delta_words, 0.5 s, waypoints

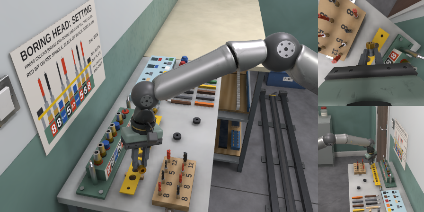R -68 632 578, -12 98 -18, -91 -18 -37, 19. Base. Camera 1515, -1 59 81, 100 2 0

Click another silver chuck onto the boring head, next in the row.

R left 11 up 17 away 39 tipnear 16 cw 41 close 19
